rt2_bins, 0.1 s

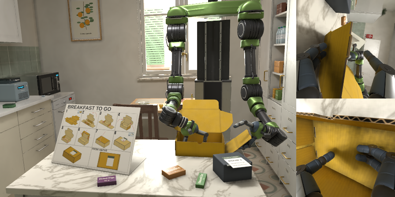R 516 -44 876, 5 41 -91, 30 -87 -38, 47, tips 0 -33 130, 12 32 131, -12 29 130. L 513 142 954, 53 -83 -16, 8 -13 99, 92, tips 0 55 145, 12 -54 147, -12 -56 147. Base. Camera 1798 74 1381, -94 -28 -18, -27 96 -4

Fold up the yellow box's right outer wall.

0 128 128 128 128 128 128 150 128 128 128 128 128 128 128 128 128 128 122 132 121 124 128 71 128 128 128 128 128 128 128 129 128 128 128 128
